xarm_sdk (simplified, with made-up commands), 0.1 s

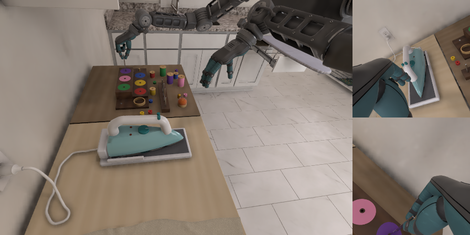R 625 -467 142, 10 -1 -99, 99 -9 10, 0, tips 15 38 125, 16 55 126, 6 44 70, -10 41 62. L 395 60 255, 0 0 -100, -100 0 0, 96, tips 15 12 123, 21 -106 124, 4 -106 125, -13 -107 122. Base. Camera 778 494 567, -34 -65 -68, -91 42 6
right.set_servo_cartesian([625.4, -467.2, 142.1, 174.1, -0.1, 84.9])
right.set_gripper_position(0)
right.move_thumb(15.0, 38.2, 124.5)
right.move_index(16.4, 54.9, 125.9)
right.move_middle(6.3, 43.5, 69.5)
right.move_ring(-10.1, 41.2, 62.1)
left.set_servo_cartesian([395.2, 60.1, 254.5, -179.8, -0.3, -90.3])
left.set_gripper_position(850)
left.move_thumb(15.0, 12.0, 123.1)
left.move_index(21.0, -105.7, 124.2)
left.move_middle(4.0, -106.3, 125.3)
left.move_ring(-12.5, -106.9, 121.6)
base.move(0.0, 0.0, 0.0)

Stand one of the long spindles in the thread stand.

right.set_servo_cartesian([626.0, -467.3, 139.6, 174.1, -0.1, 84.9])
right.move_thumb(15.8, 42.8, 123.3)
right.move_index(17.1, 50.3, 124.5)
right.move_middle(6.3, 43.5, 69.4)
right.move_ring(-10.1, 41.2, 62.0)
left.set_servo_cartesian([395.1, 60.2, 254.5, -179.8, -0.3, -90.3])
base.move(0.0, -0.1, 0.0)
